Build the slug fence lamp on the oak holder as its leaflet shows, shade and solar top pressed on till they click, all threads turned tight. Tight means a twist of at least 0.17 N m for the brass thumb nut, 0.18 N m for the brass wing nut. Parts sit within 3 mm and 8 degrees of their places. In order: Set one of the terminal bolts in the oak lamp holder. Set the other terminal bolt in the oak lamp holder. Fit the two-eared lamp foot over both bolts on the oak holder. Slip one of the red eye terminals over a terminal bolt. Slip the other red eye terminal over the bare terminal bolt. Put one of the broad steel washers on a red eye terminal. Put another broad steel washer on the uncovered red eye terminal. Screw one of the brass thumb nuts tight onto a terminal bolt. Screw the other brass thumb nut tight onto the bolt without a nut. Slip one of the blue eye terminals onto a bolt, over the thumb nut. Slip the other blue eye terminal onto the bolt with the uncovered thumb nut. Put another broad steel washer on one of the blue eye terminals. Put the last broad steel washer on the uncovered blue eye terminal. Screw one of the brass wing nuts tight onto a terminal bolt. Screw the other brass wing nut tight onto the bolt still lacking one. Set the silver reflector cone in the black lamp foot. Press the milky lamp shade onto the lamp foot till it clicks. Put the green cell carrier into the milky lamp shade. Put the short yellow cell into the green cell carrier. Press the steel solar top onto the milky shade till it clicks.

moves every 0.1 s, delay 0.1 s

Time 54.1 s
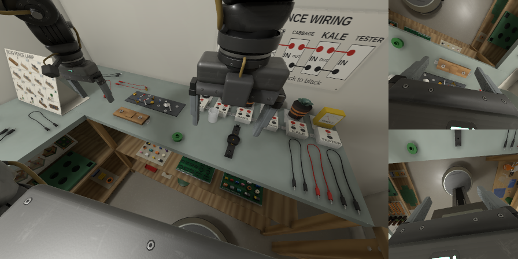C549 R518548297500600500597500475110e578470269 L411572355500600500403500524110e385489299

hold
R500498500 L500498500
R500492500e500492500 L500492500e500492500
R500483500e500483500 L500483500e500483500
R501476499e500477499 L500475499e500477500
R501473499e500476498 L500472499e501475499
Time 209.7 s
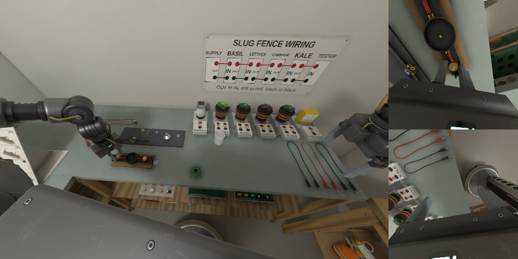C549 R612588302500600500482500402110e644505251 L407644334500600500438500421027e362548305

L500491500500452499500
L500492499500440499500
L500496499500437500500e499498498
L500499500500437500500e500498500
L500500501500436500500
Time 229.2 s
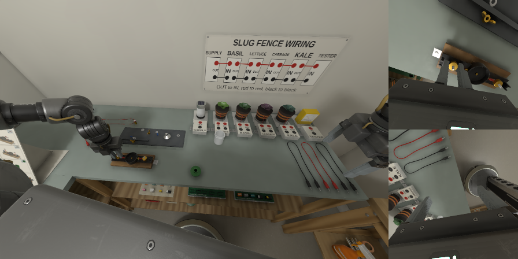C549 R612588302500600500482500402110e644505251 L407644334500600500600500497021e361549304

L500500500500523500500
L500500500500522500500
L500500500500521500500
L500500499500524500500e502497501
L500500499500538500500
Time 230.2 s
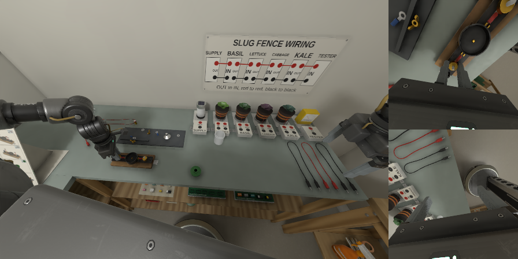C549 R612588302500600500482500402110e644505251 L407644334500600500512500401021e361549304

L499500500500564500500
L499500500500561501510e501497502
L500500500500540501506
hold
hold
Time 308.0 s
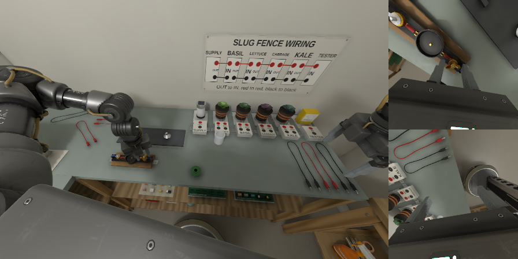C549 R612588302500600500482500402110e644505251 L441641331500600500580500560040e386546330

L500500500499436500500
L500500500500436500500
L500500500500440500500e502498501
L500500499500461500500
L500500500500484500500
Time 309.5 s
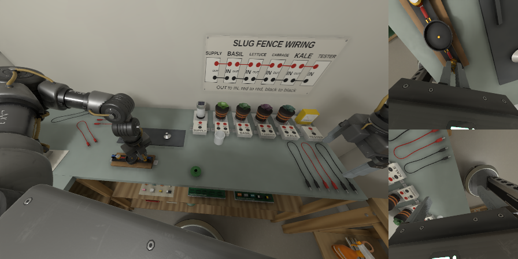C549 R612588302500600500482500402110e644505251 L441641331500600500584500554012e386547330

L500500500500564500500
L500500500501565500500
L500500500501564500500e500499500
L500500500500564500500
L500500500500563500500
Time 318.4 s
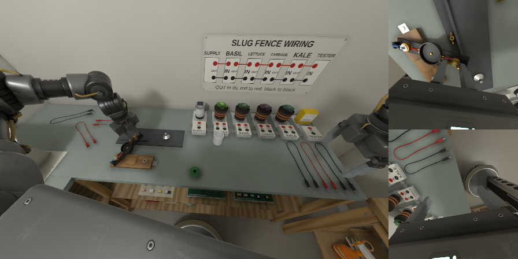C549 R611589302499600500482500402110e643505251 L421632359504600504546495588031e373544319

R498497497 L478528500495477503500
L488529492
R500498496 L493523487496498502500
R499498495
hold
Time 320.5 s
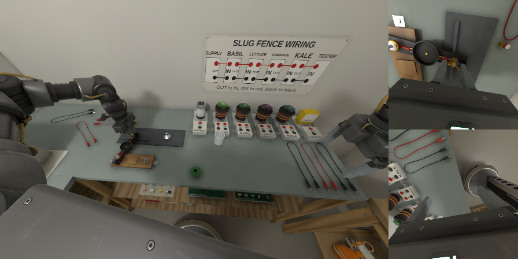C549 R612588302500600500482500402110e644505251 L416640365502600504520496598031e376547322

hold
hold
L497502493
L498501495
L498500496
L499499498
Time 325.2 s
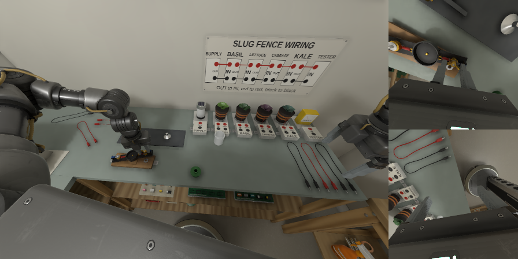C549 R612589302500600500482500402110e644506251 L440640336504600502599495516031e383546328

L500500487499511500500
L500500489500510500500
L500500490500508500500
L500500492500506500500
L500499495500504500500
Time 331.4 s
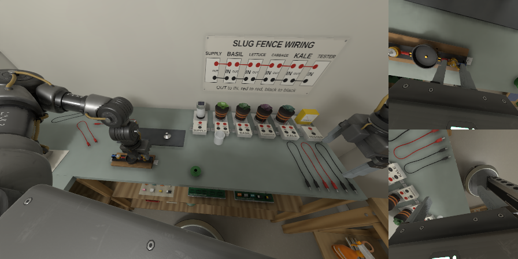C548 R612588302500600500482500402110e644505252 L441642331501600506599499490031e384549330

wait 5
L499501501500500500500
hold
hold
hold
L500500500500500500500
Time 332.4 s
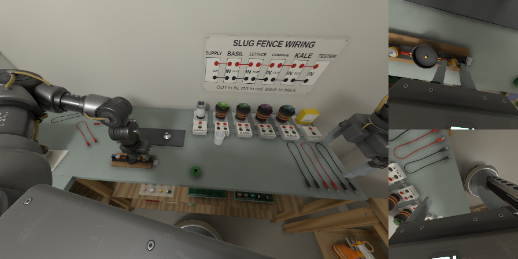C549 R612588302500600500482500402110e644505251 L441641331502600506599499490031e384548329

hold
hold
hold
L500500500500500500513
hold
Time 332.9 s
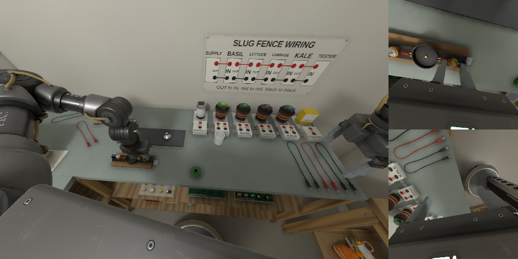C549 R612588302500600500482500402110e644505251 L441641331502600506600499490031e384549329

hold
hold
hold
hold
L500495500
L497490500499503501500
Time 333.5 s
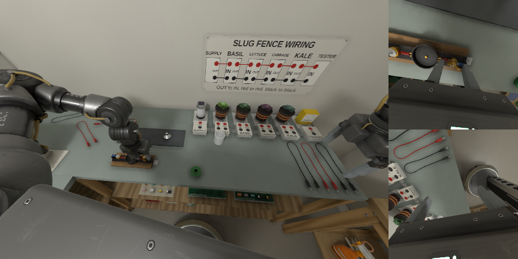C549 R612588302500600500482500402110e644505251 L441641330502600506599499490044e384548329

L487488501499513501500
L474490502499525501483
L463495503498534501500
L457499503498538501500
L456500504498540501500
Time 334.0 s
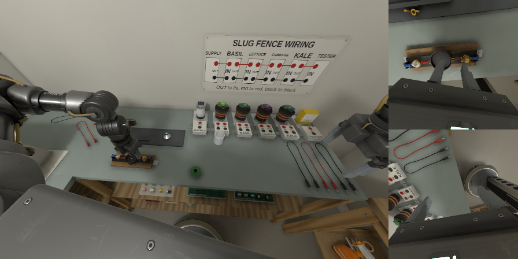C549 R612588302500600500482500402110e644505251 L428637332502600502586499449027e371547318

L457500505499541502500
L460500504499539503500e479499473
L464500503499535502500
L474502503500525501500
L483505502500516501500
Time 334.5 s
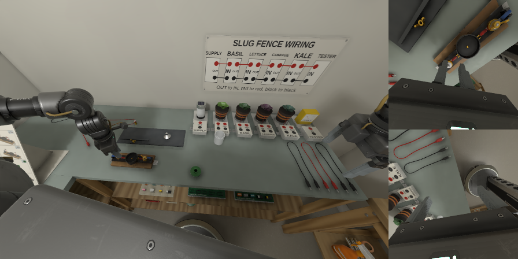C549 R612588302500600500482500402110e644505251 L409637334500600500541500409027e360548304

L493504501500508501500
L498502500
hold
hold
hold
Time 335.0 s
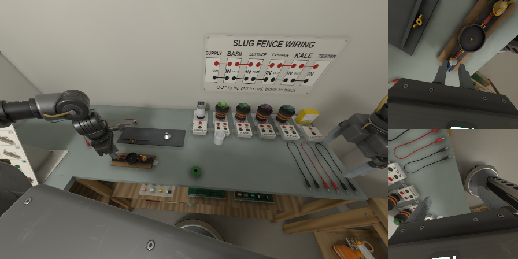C549 R612588302500600500482500402110e644505251 L407638334500600500535500406027e360548303

L500500500
hold
hold
hold
L500508500
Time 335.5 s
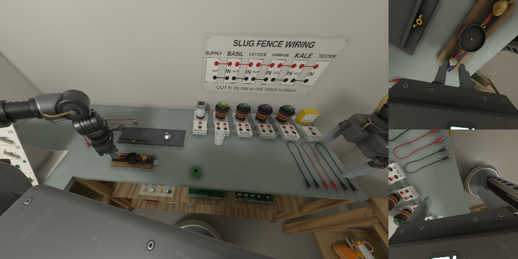C549 R612588302500600500482500402110e644505251 L407638334500600500535500406027e360548303

L500515500
L500518500
L500514501
L500508500
hold
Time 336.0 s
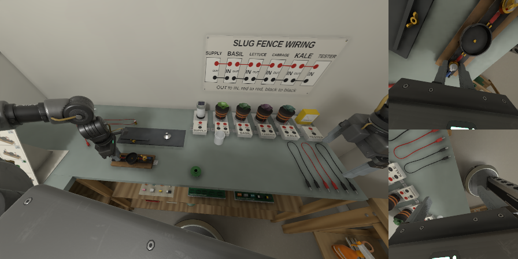C549 R612588302500600500482500402110e644505251 L407645334500600500535500406027e361551304

hold
L500500500500500500473
L500500500
hold
hold
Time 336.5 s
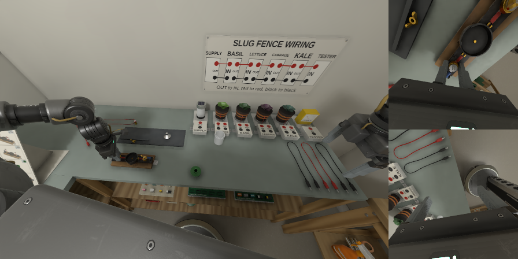C549 R612588302500600500482500402110e644505251 L407645334500600500535500406021e361551305

hold
hold
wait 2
L500499500500505500500
L500499500500510500500
L500499500500513500500
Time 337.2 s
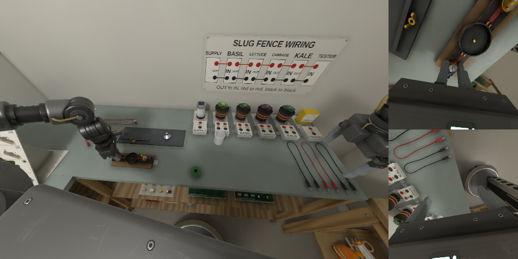C549 R612588302500600500482500402110e644505251 L407645334500600500529500404021e361551305

L500499500501513500500
L500500500501509500500
L500500500500506500500
L500500500500505500500
L500500500500505500500
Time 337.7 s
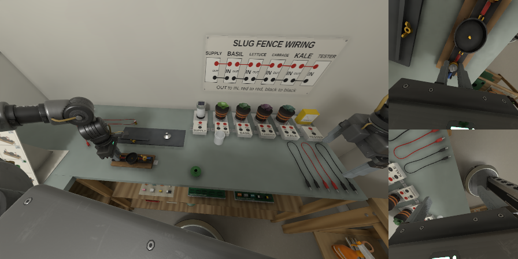C549 R612588302500600500482500402110e644505251 L407645334500600500515500401021e361551304

L500500500500505500500
L500500500500505500500
L500500500500499500500
L500500500500497500500
hold
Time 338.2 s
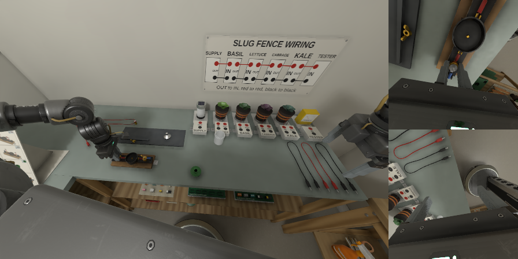C549 R612588302500600500482500402110e644505251 L407645334500600500512500401021e361551304

hold
hold
L500500500500499500510
L500500500500499500507
hold
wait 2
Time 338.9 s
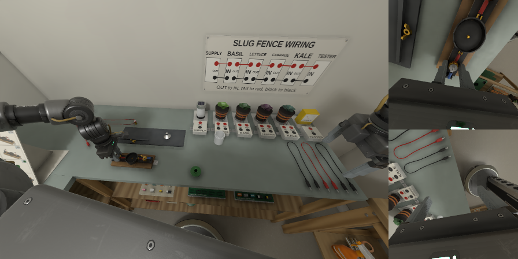C549 R612588302500600500482500402110e644505251 L407645334500600500513500401028e361551304

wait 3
L500489500
L500479501500498500500
L502476505500489500500
L503479508500477500491
L504486511500465500500
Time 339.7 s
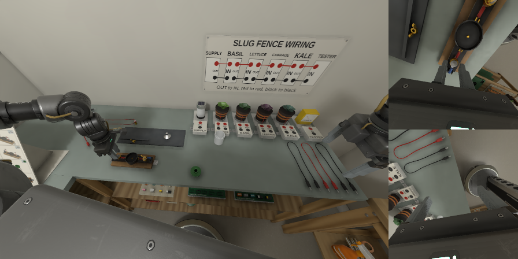C549 R612588302500600500482500402110e644505251 L407638335500600500523500403028e361549304

L503491512500457500500
L503495513500454500500e507496509
L504496514500453500500e508493511
L505497516500452500500
L505498517500452500500e509493512
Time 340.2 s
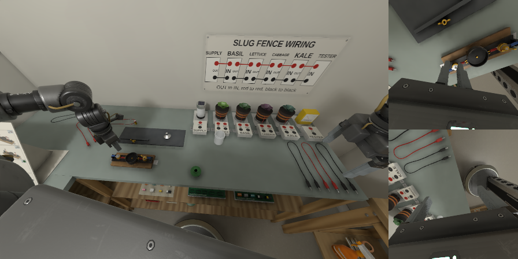C549 R612588302500600500482500402110e644505251 L409634342500600500584500445019e364546309

L505499518500452500500e509493512
L506498519500453500500e512495514
L505499518500452500500e511496513
L505501517500452500500
L505501518501452500500
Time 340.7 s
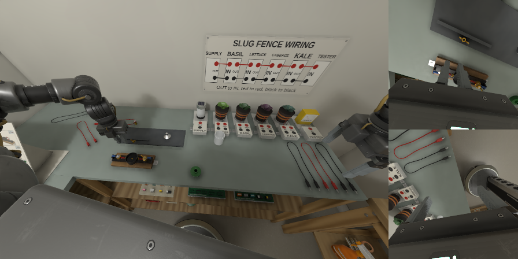C549 R612588302500600500482500402110e644505251 L412634351500600499597500526019e369544315

L505501519500453500500
L505502517500453500500
L505503515500453500500e510496510
L503505512500456500500e510495509
L502506510500462500500e507500507
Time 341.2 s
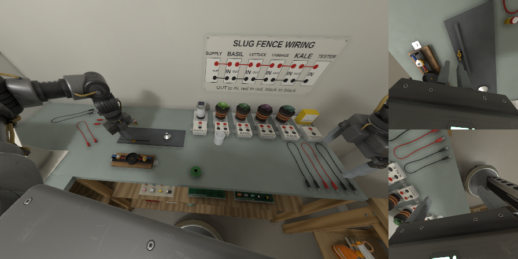C549 R612588302500600500482500402110e644505251 L414634359500600499546500589019e374543320

L502512506500477500500e504505505
L501517503501491500500
L500513501
L500505500500500500500
hold
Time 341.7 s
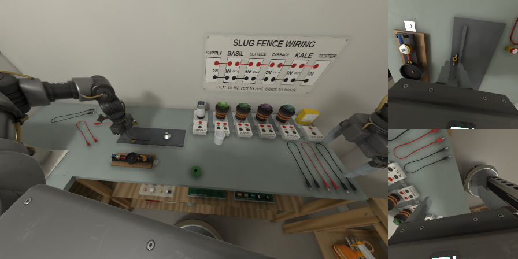C549 R612588302500600500482500402110e644505251 L415640361500600500520500598019e376546322

hold
hold
hold
hold
L500510502500501500500
L501520504501502501500
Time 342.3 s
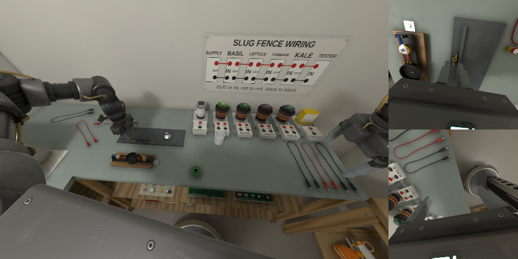C549 R612588302500600500482500402110e644505251 L415640362500600500520500598019e376546322

L500523503
L500518502
L500510500
hold
hold
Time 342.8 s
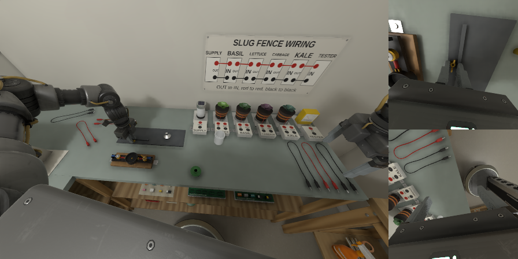C549 R612588302500600500482500402110e644505251 L415649363499600500522500598019e378550324

L500499500
L500500500500500500482
L500500500
hold
hold
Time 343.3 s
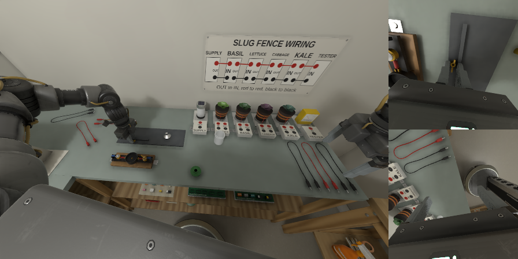C549 R612588302500600500482500402110e644505251 L415649363499600500521500598003e378550324

hold
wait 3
L500497500
L500493500
L499485498500498500500
L499479495500496500500
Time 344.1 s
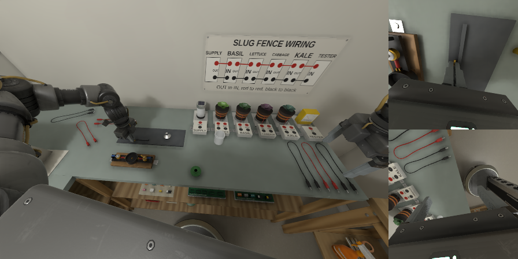C549 R612588302500600500482500402110e644505251 L415647362499600500521500598002e377549323

L497474487499491500500
L495472479499484500500
L493475470500476499500e480490478
L492481462500469500500
L491490459499467500500
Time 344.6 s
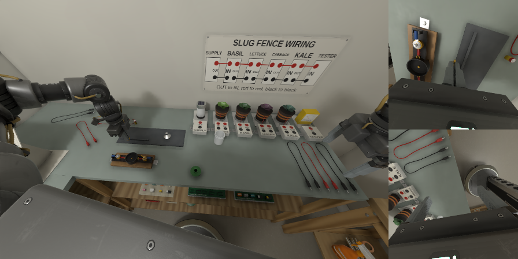C549 R612588302500600500482500402110e644505251 L413635353500600501494499600002e369545314

L491497460499467500500
L493501468499473500500
L495503476500480500500
L497503485500487500500
L499502492500493500500
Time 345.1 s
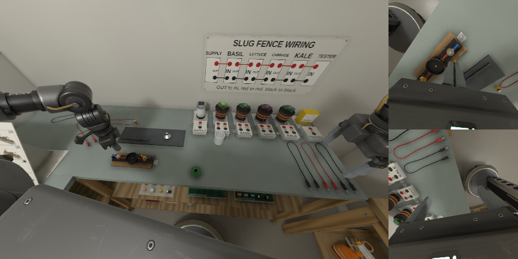C549 R612588302500600500482500402110e644505251 L409634336500600500449500586002e361547305

hold
hold
hold
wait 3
L500500500
hold
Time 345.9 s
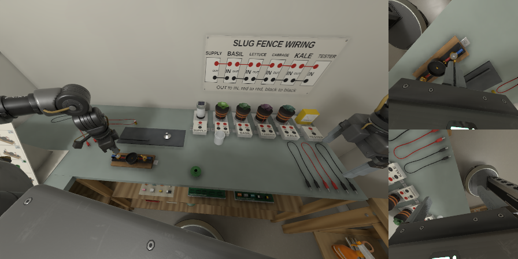C549 R612588302500600500482500402110e644505251 L409634335500600500446500584002e361547305

hold
L499501499
L497502498
L496503497
L496504497500500499500
L497504497
L497505498
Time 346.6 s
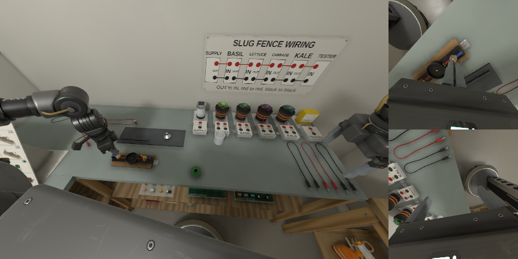C549 R612588302500600500482500402110e644505251 L407636334500600500446500584002e360548302

L499505499
L500506499
L500506500
L500506500
L500506500
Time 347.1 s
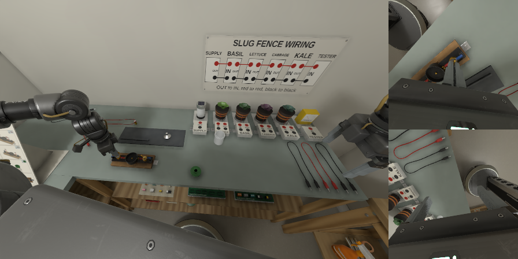C549 R612588302500600500482500402110e644505251 L407639334500600500446500584002e360549303

L499506500
L500500500
hold
hold
hold
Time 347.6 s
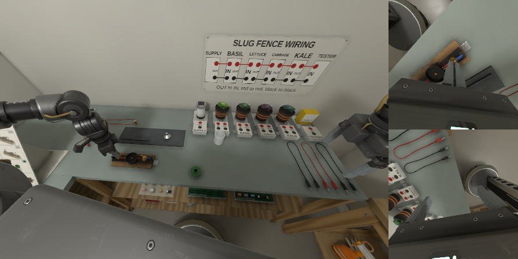C549 R612588302500600500482500402110e644505251 L407639334500600500446500584002e360549303

hold
hold
L499500500500525500500
L499500500500549500500
L499500500500562500500
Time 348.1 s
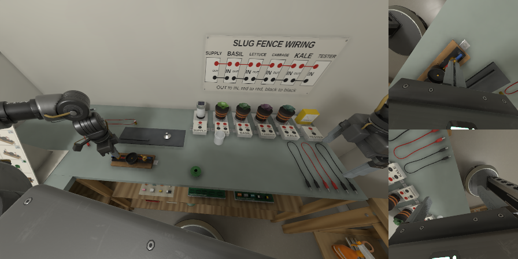C549 R612588302500600500482500402110e644505251 L407639334500600500476500597002e360550303

L499500500500563500500
L499500500500564500500e501497500
L499500500500564500500
L499500500500564500500
L499500500500564500500
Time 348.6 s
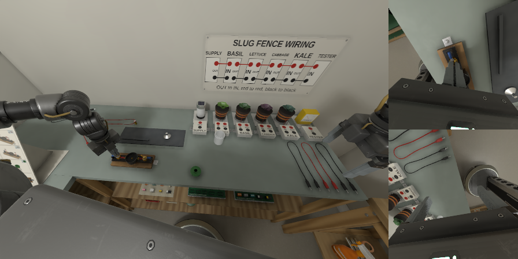C549 R612588302500600500482500402110e644505251 L407639334500600499576500565002e360549303

L499500500501564500500
L499500500501564500500e501497500
L499500500500563500500
L500500501500563501500
L500500501500564501500
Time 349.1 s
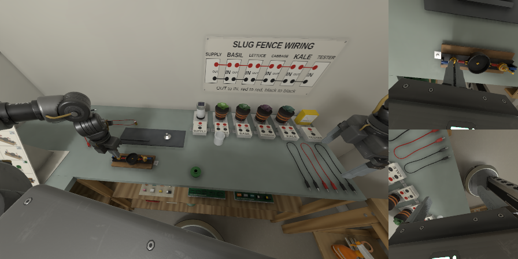C549 R612589302500600500482500402110e644506252 L407640334500600500592500461002e360550303

L500500500500560500538
L500500500500539500500
L500500500500516500500
hold
hold
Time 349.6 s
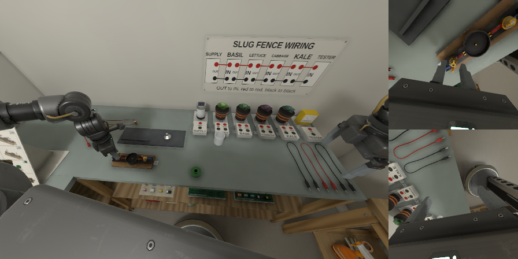C549 R612589302500600500482500402110e644506252 L407640334500600500555500417040e360551303

hold
L500500500500496500500
L500500500500475500500
Re499500500 L500501500500453500500e500498500
L500501500500440500500
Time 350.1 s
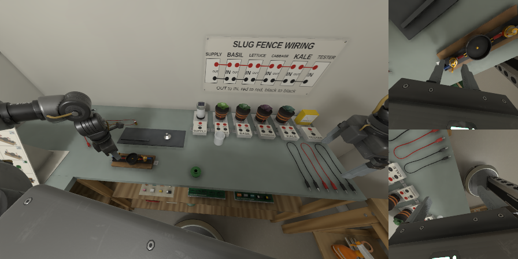C549 R612589302500600500482500402110e644506251 L407640334500600500579500439040e360550303

L500501500501437500500
L500501499500436500500
L500501499500436500500
Re499500500 L500501500500437500500e501498501
L500502500500436500500
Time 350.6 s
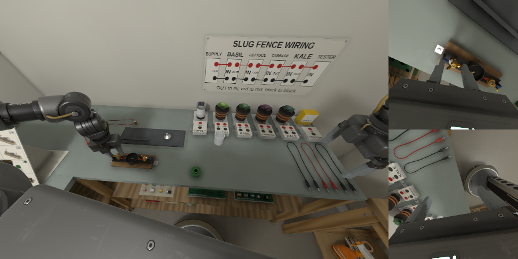C549 R612589302500600500482500402110e644505251 L407641334500600500590500543040e360550303

L500501501500436500500
L500501500500436500500
L500501499500436500500
Re499500500 L500501499500437500500e500499500
L500501500500437500500
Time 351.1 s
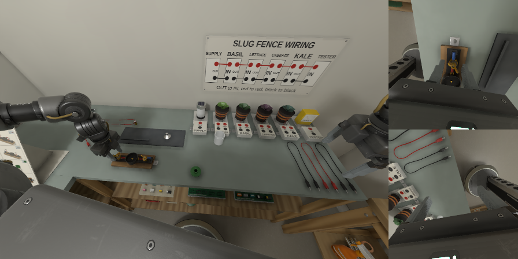C549 R612588302500600500482500402110e644505251 L407641334500600500500500600040e360550303

L501501501500445500460
L500501500500485500500
L500500500500531500500
L500500500500557500500e500498500
L500500500500564500500
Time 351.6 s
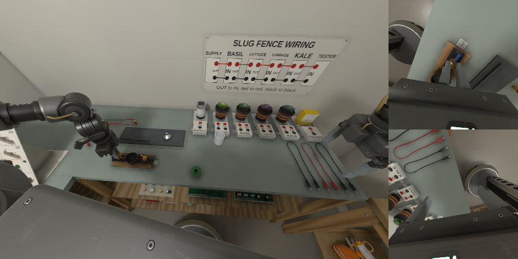C549 R612588302500600500482500402110e644505251 L407641334500600500497500600012e360550303

L500500500500564500500
L500500500500564500500
L500500500500563500500e502498501
L500500500500563500500
L500500500500564500500
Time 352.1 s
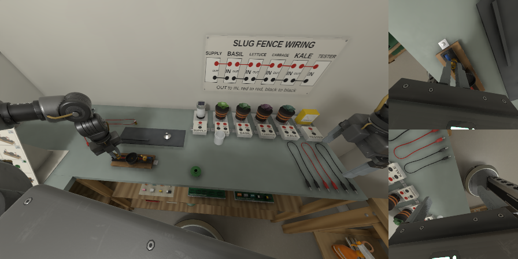C549 R612588302500600500482500402110e644505251 L407641334500600499588500547012e360550303

L500500500501565500500
L500500500501564500500e501498499
L499500500500564500500
L499500500500563501500
L499500500501555501528
